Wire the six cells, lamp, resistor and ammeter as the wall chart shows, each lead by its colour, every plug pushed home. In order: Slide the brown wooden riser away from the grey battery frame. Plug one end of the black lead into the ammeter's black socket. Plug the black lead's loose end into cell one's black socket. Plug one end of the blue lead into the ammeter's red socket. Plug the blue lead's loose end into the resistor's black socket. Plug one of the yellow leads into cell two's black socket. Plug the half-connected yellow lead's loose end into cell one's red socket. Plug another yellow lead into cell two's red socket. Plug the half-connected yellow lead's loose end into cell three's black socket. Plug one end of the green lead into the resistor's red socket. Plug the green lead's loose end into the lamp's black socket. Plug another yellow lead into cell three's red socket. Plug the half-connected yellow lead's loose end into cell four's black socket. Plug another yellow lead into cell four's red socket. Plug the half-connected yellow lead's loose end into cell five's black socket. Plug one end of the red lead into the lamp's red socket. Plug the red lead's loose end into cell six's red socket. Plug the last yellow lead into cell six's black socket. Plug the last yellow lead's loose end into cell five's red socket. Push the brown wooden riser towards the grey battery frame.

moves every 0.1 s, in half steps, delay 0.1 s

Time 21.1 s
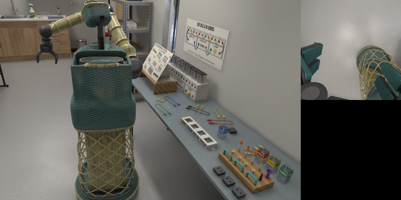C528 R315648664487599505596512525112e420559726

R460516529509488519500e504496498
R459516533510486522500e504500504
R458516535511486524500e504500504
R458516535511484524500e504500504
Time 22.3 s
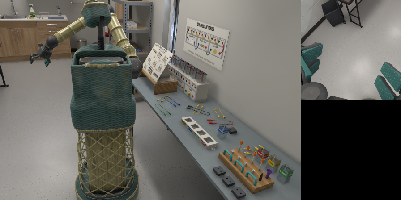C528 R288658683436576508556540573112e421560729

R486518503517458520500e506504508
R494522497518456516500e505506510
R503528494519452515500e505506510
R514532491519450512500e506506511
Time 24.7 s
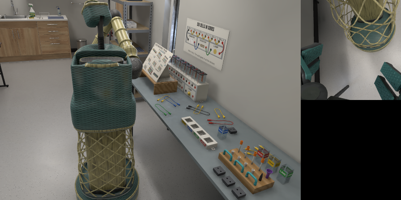C528 R398722718548583471413550502112e433570745

R610500581514470467500e500508506
R601494579514472467500e502508507
R593488576515472468500e502508507
R584486574514474470500e502508507
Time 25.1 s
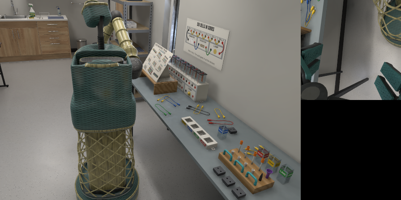C528 R422721736571570492429570489112e435572747

R575484569513476471500e497510506
R568482565513478474500e500508506
R561480558513478477500e503508506
R555478553512480478500e503508506
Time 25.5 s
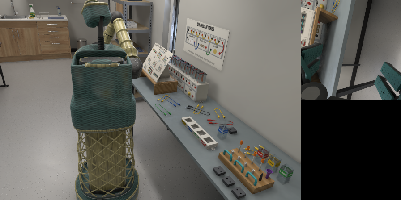C528 R439717751583554511447584486112e437574749

R548480549512482478500e502508507
R539482543510484480500e499510507
R534482537509486484500e500508506
R530484533508488485500e503504506
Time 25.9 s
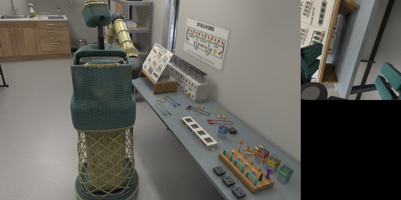C528 R449713762588539526463592486112e438576751

R525486529506490487500e502506504
R521488524507492490500e502506504
R515488519505492491500e502504504
R512490514504494493500e500504503
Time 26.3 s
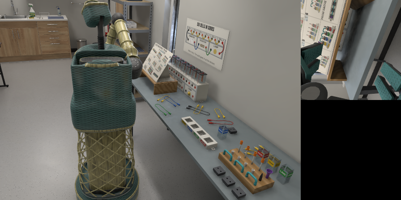C528 R455709768589530534472595489112e439577752

R508494510504496496500e500502500
R505496507503496497500e500502500
hold
hold
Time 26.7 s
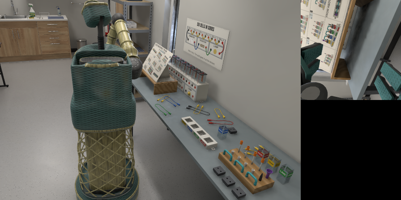C528 R456708770589526538476597490112e440578753

hold
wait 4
R523500507500502500460
R550500519500502500460
R579500529500502500460e552492512
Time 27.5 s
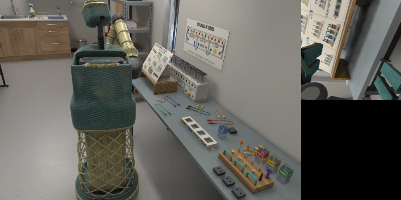C528 R458708771589526537476597490111e441578753

R598500535500502500460e567492515
R607500537500502500480e571492514
R608500536500502500500e568494511
R589502530e557498509
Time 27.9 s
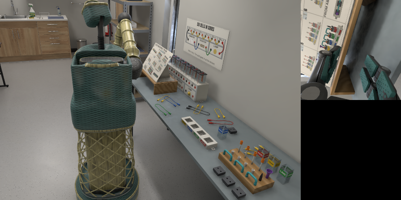C528 R479708779590526536476597490054e454576756

R570504524500500500500e544502508
R552506517e531504507
R540508515e523506507
R535510513e519508506
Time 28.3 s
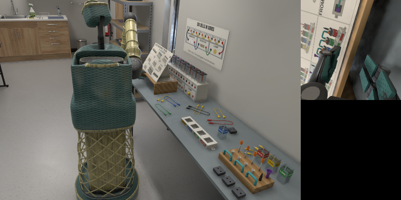C528 R496709785590526535476597491054e464576758

R530508511500500500460e519508506
R519504506500500500460
R506500503500500500460
R499498499500500500469
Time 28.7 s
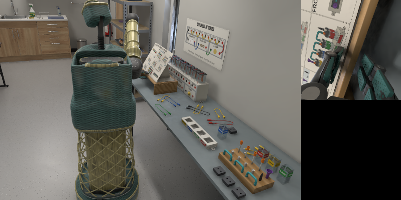C528 R502711787590526535476597490030e468577759

R499500499500500500500
hold
R497500500
hold
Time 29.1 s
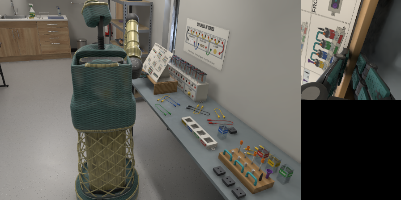C528 R502711787590525535477597491019e468578759

hold
R477500493
R455498484
R441498479e474498496
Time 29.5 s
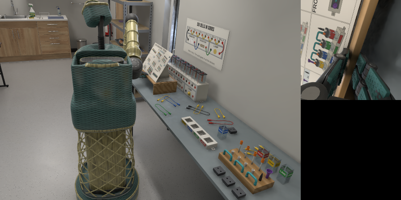C528 R500711786591525535477597492019e466578759

R439498477e476498494
R444498479e471498493
R444498479e470498494
R442496477e470498494
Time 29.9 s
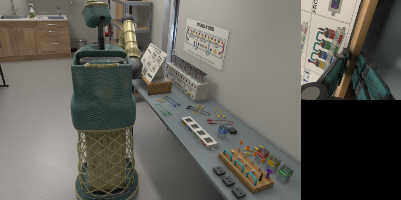C528 R487711781591525534477597492019e459579758

R442496477e471498493
R444496479e471498490
R444496479e471498490
R448496480e474498493
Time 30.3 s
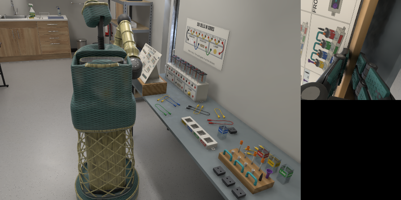C528 R474711776591525534477597492019e451579757

R457496482499498501531e478498494
R476498491
hold
hold
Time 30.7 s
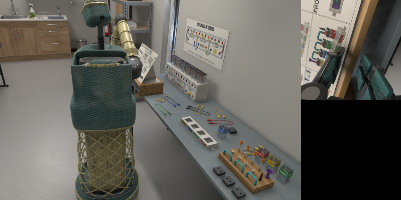C528 R467711773590525535476597491048e446580756

R499500499
R481492491
R462484485
R457480482e482488487
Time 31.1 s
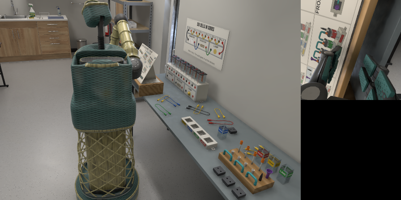C528 R464710772590526535476597491050e445579755

R461482486
R480490492
R494496497
hold
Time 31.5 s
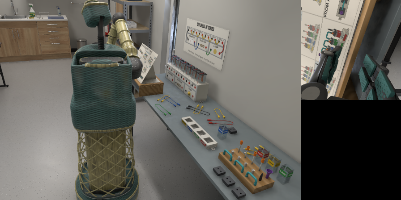C528 R457707770590526535476597491050e441577753

R499500501
R497498500500500500482
R497484500497506506500
R496466502496512513500
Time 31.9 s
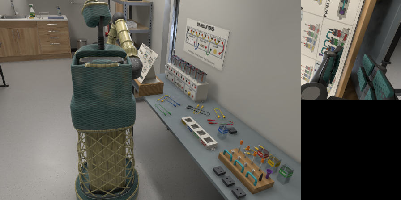C528 R457706770590526534476597490035e441576753

R496446504495518517500e577442481
R495430506494524522500e596434474
R492424506494526527500e605432468
R490420508496528529500e606438464
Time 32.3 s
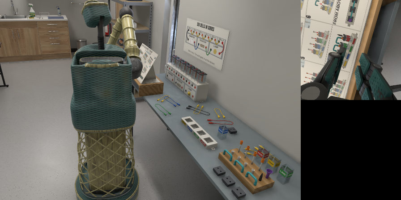C528 R456693771589541519460591492032e456565748

R492420506497528527500e604448463
R493420507497528527500e597458461
R492420509497528527500e593462460
R490420508500528527500e587468461
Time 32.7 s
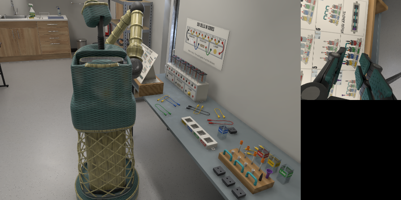C528 R454675772580560500440580500032e479553740

R490420505503528527500e582474458
R490420508505528527500e576478458
R490420508505528527500e572480460
R490420508505528527500e566482460
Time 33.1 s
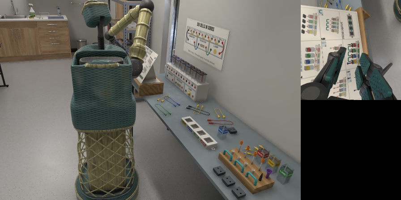C528 R452657774563576487426565517032e498546730

R489420509507528525500e562486459
R488422510510530525500e556488459
R482426514511530526500e549490464
R478430518514530526500e541492467
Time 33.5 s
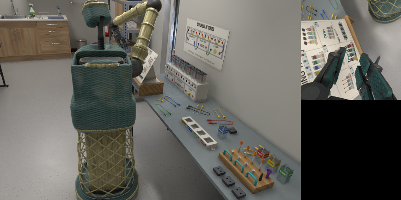C528 R449640776542588480420547538032e512543721

R474438525515530525500
R469446531515530525500
R459456539518530525500
R454468545519530523500
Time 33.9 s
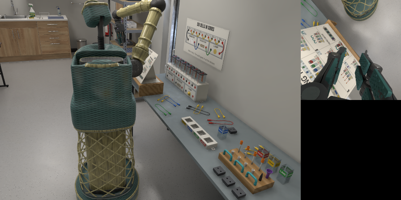C528 R443627782520597484424525560032e520541715

R451482548519528520500
R453490549519526518500
R459498542518520513500
R472500528512514508500
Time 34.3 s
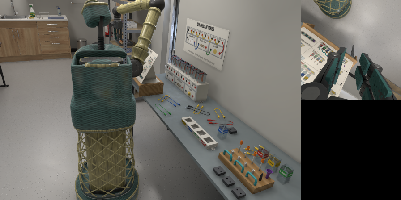C528 R433622792503600496436505577032e518540714

R485502513506506505500
hold
R497502500
hold
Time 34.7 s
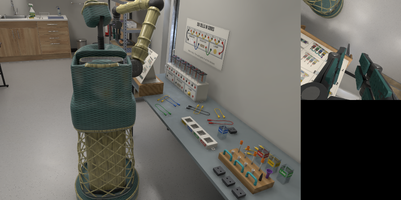C528 R430623795500600500439500580032e516540714

R499500499
hold
hold
R501500499
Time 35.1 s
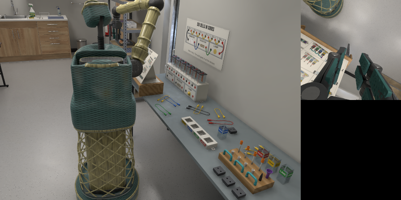C528 R430623795500600500439500580032e516540714

R501500499
hold
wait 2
B500500496
B500500489
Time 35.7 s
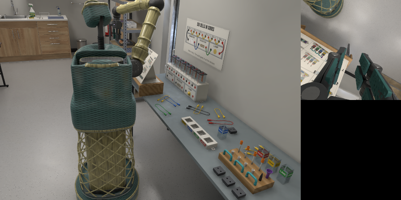C528 R430623795500600500439500580032e516540714

B500500481
B500500472
R503500500 B500500464
B500500458
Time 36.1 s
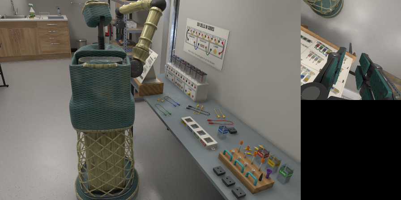C528 R440623795500600500444500583032e521540709

R501498499 B500500451
B500500444
B500500439
R501500499 B500500434
